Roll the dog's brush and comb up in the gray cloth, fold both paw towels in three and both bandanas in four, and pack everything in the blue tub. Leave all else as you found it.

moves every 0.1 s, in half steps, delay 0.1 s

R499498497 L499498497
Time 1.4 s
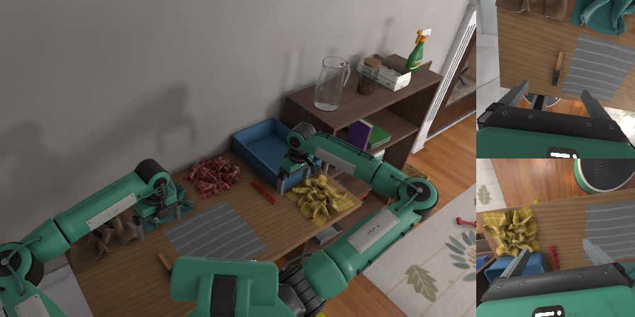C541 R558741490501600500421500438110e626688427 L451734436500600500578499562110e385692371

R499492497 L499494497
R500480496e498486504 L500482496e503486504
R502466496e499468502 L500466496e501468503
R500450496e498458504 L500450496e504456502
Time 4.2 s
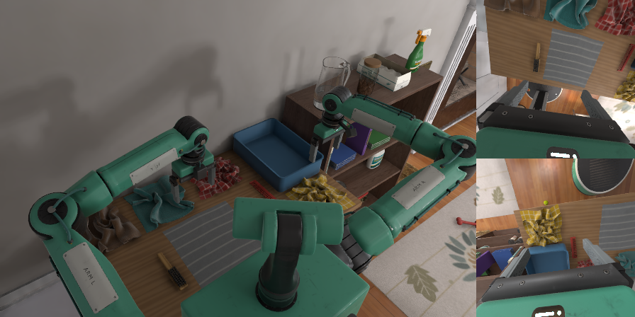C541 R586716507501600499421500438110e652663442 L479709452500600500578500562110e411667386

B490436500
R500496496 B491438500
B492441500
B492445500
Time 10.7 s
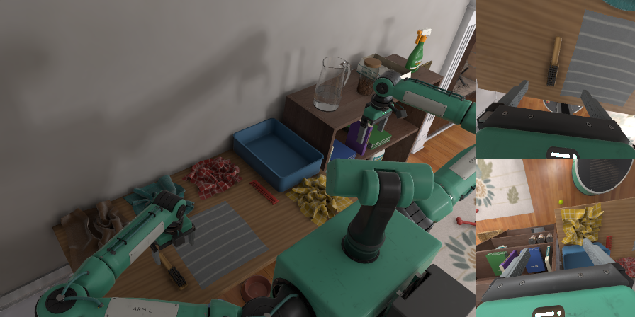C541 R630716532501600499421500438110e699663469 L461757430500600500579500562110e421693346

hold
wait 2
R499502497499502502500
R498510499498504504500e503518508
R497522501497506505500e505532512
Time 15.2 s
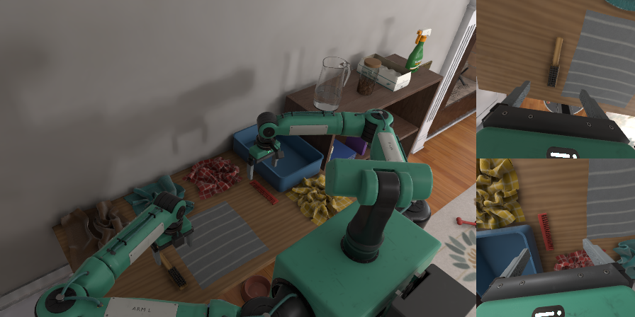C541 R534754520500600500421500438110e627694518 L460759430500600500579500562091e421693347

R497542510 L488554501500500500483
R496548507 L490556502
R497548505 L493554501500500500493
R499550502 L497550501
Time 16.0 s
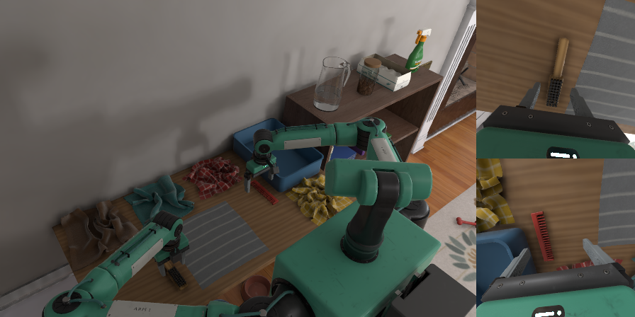C541 R533775523501600500421501439110e624703518 L457781431500600500579500562062e421703348

R503554499 L501538498e503520508
R500538500 L501526498e503514508
R501524498 L501514498
R501508498
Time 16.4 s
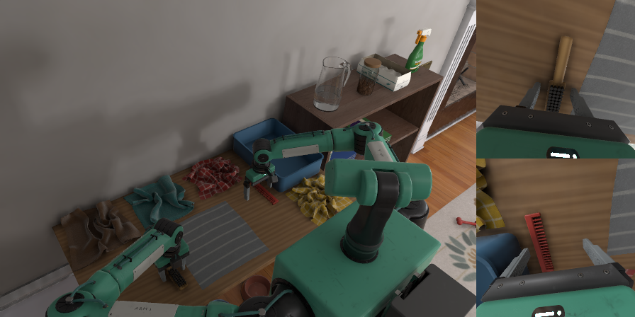C541 R533785523501600500421501439110e623707518 L457788431500600500579500562062e422706349

hold
hold
hold
R501498498
hold
L503498499
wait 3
R501500498
R501504498
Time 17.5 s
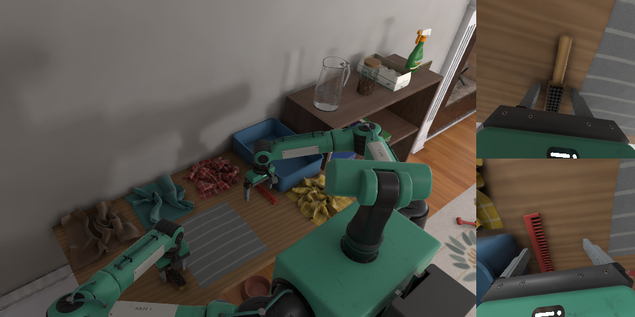C541 R533786523501600500421501439110e623708518 L457789431500600500579500562062e422706349

R501506498
R501506498
R503504499
R503504499
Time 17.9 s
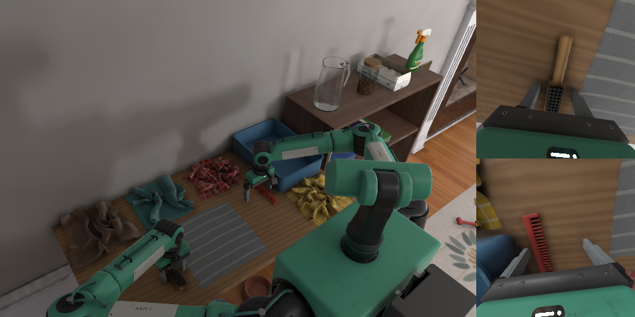C541 R533787523501600500421501439110e622709518 L457789431500600500579500562062e422706349

R501506498
R501506498
R501504498
R501504498
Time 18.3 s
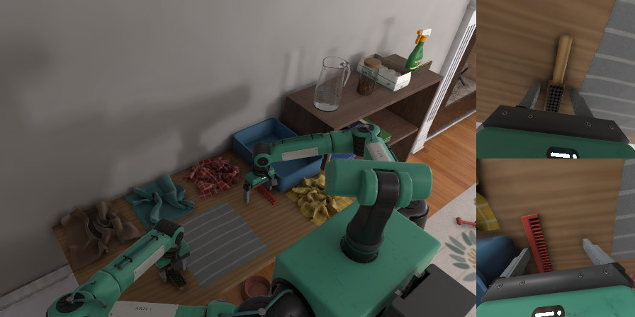C541 R533789523501600500421501439110e622709517 L457789431500600500579500562062e422706349

R501506498
R501506498
R500504500
R500504500
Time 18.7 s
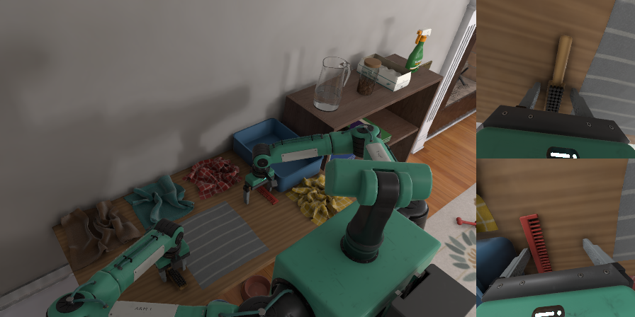C541 R533790522501600500421501439110e622710517 L457789431500600500579500562062e422706349

R503506499
R501498498
hold
hold
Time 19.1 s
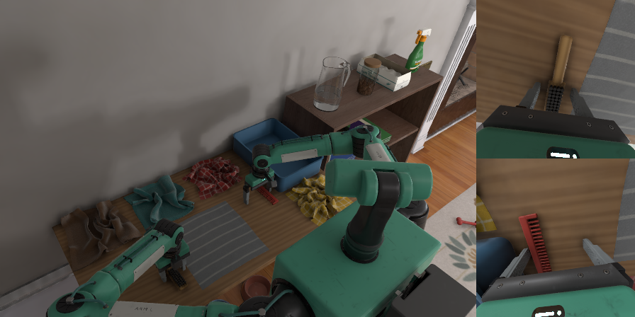C541 R533791523500600500421501439110e622710517 L457789431500600500579500562062e422706349

R503498499
hold
hold
R501498498500500500494 L501498498500500500494
L501500498
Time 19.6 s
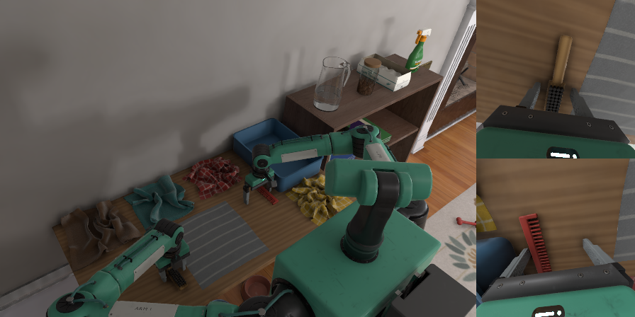C541 R533791523501600500421501439110e622710517 L457789431500600500579500562062e422706349

R501498498500500500494
L501502498500500500494
R503498499500500500494 L501502498
L503502499500500500494
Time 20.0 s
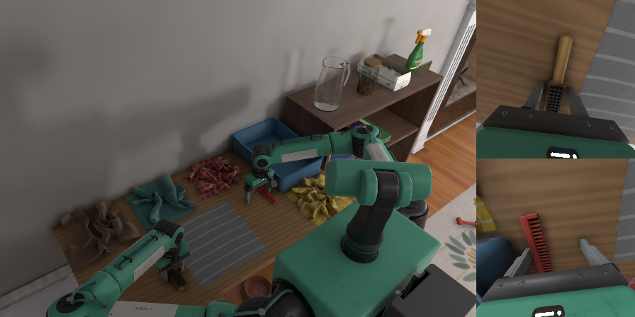C541 R533791523501600500421501439100e622711517 L457789431500600500579500562050e422707349

R501498498502500501494
L501498498500500500496
R501498498500500500494
hold
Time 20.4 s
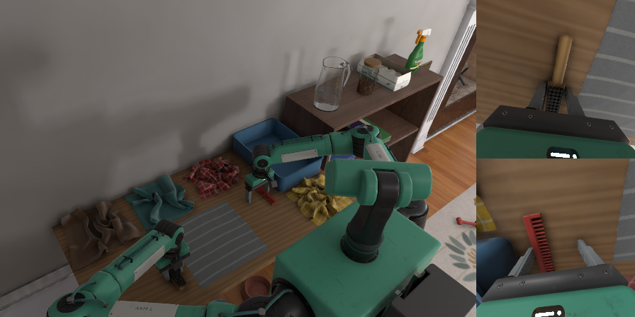C541 R533791523500600501421501439088e622710517 L457790431500600499579500562040e422707350

R501498498500500500494
hold
R503498499500500500494
hold
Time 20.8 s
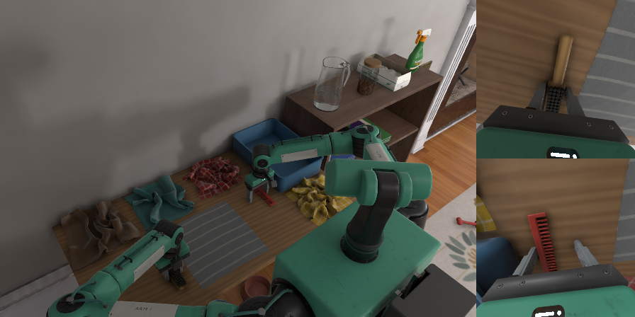C541 R533791523501600500421501439076e622710517 L457789431500600499579500562040e422707350

R501498498
R501498498500500500494 L501498498500500500494
hold
R501498498500500500494 L501498498502500501496
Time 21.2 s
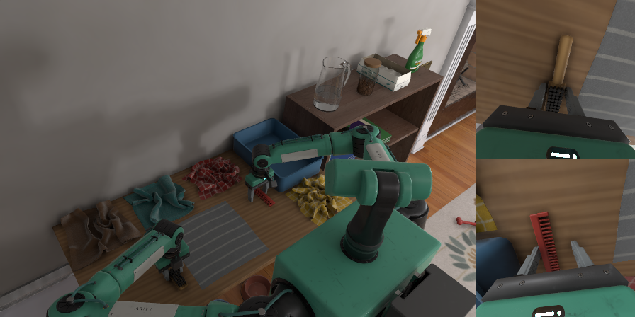C541 R533791523501600500421501439064e622710517 L457789431500600499579500562036e422707349

hold
L503498499500500500500
R501498498500500500494 L503500499500500500494
hold
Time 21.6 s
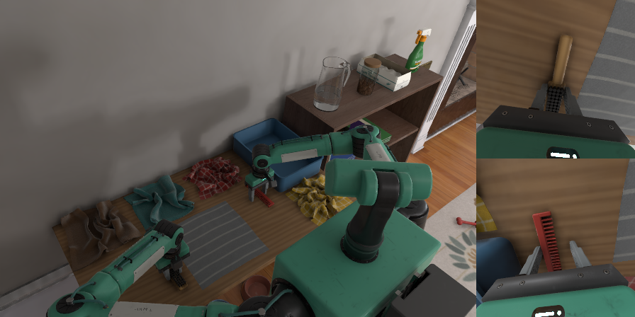C541 R533791523501600500421501439058e622711517 L457789431500600500579500562033e422707349

R501498498500500500494
hold
R503500499499500502494
hold
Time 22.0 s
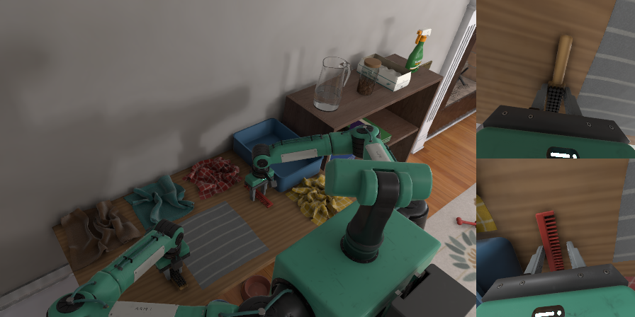C541 R533791523501600500421501439046e622711517 L457789431500600500579500562033e422707349

R501498498502500501494
R501498498
R501498498500500500496
hold
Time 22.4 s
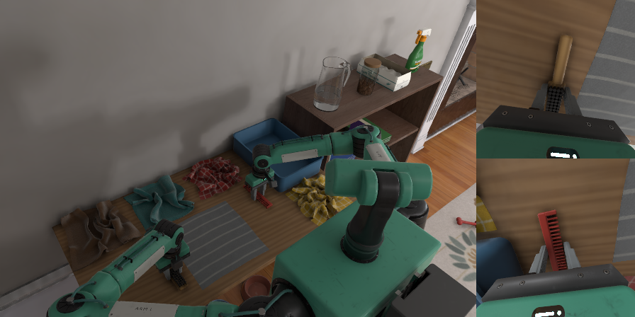C541 R533791523500600500421500439034e622711517 L457789431500600500579500562033e422707349

R501498498500500500494
hold
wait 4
R500484496 L500484500
R496470491 L500470500
